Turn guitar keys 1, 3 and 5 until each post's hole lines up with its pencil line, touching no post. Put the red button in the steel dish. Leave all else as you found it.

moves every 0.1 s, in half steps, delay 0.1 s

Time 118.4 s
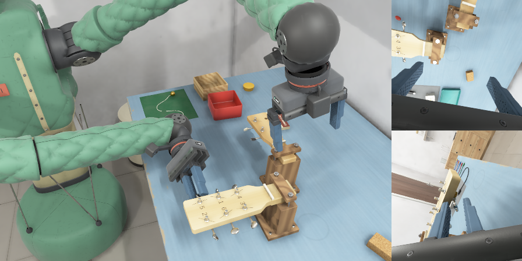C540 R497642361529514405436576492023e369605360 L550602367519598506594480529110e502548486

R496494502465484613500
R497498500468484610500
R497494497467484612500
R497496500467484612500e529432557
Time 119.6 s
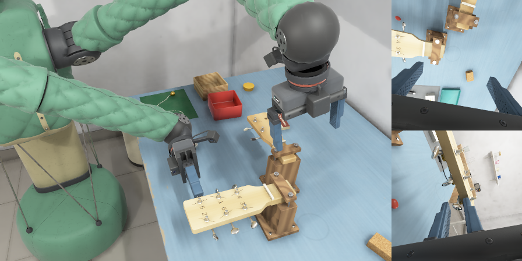C540 R497641361529514405502401486023e378565382 L550602367519598506594480529110e503548486

R497496503475490575500e503540480
R497498500484494551484e505540481
hold
R497494500504502485500
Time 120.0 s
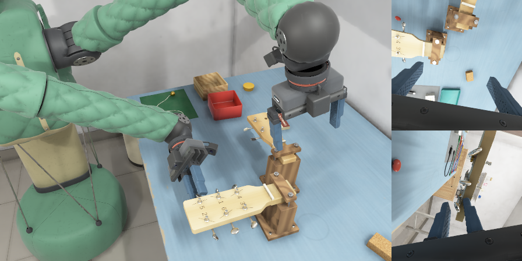C540 R497641361529514405550413503023e377567380 L550602367519598506594480529110e503548486

R496496502519508438500
R496496502529514403500
R497498500533516388500
R497498500533516388500
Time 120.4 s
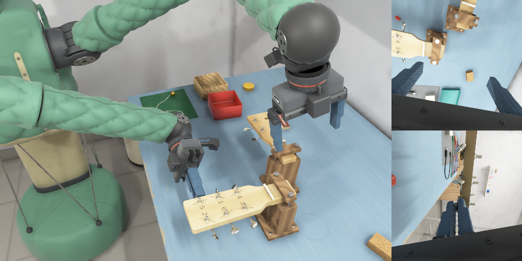C540 R497641361529514405520402492006e375574374 L550602367519598506594480529110e503548486

R497498500535516387500
R497498500536516388500
R497498500535516390500
R497498500535518387500
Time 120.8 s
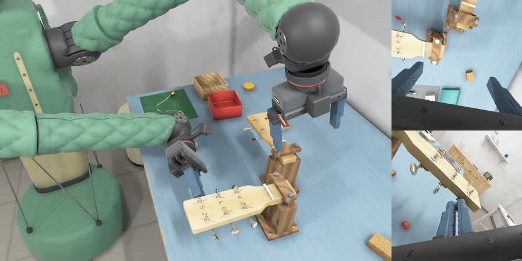C540 R497641361529514405445422471006e371592364 L550602367519598506594480529110e503548486

R497500500535518387500e498594486
R497500500533516388500e501554496
R497500500533516388500e507528503
R499498502535516387500e505514504
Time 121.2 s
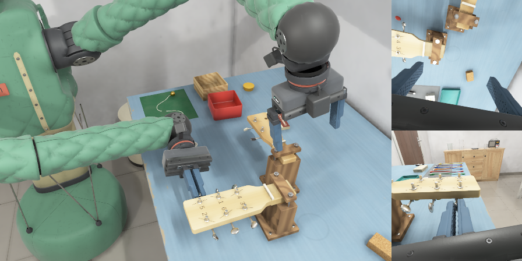C540 R497641361529514405405492469006e369607359 L550602367519598506594480529110e503548486

R499498502536516388500e506508505
R499498502532516397500e509510508
R497498500526514416500e508510506
R497498500518508443517e506508505
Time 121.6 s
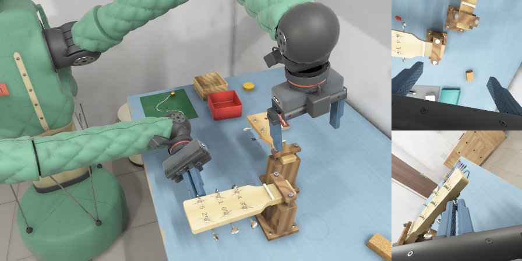C540 R497641361529514405426566487006e369607359 L550602367519598506594480529110e503548486

hold
hold
hold
hold
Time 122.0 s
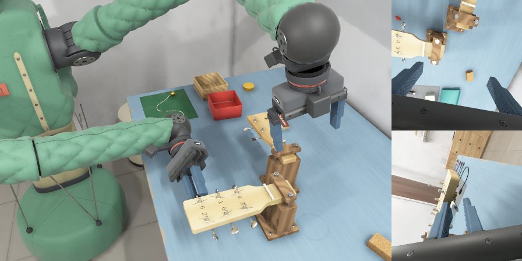C540 R497641361529514405445583495023e369607359 L550602367519598506594480529110e503548486

hold
R499496502
hold
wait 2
R496496502486494546500
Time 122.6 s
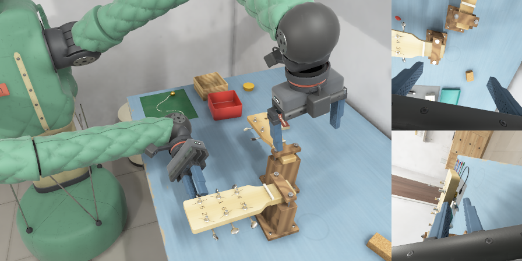C540 R497641361529514405445583495023e369607359 L550602367519598506594480529110e503548486

R496496502473488588500
R499492502465484610500e524410537
R497496500467484612500e525412543
R497496500467484612500
